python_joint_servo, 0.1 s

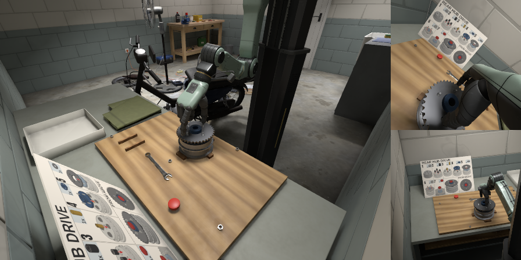R joints -32 -4 121 -5 -81 7, 459 242 140, -1 -1 -100, 91 41 -1, 60, tips 19 3 149, 19 113 150, 8 53 90, -13 48 80. Torso joints 747. Base. Camera 668 815 534, -29 -77 -56, -93 36 -2
arm.servo_j([-0.562, -0.076, 2.110, -0.083, -1.409, 0.125])
arm.gripper.move(0.060)
arm.move_thumb(0.019, 0.003, 0.149)
arm.move_index(0.019, 0.113, 0.150)
arm.move_middle(0.008, 0.053, 0.090)
arm.move_ring(-0.013, 0.048, 0.080)
torso.move(0.747)
base.move(0.000, 0.000, 0.000)

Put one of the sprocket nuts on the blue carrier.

arm.servo_j([-0.495, -0.034, 2.076, 0.055, -1.413, -0.087])
arm.gripper.move(0.048)
arm.move_thumb(0.020, 0.013, 0.145)
arm.move_index(0.019, 0.103, 0.150)
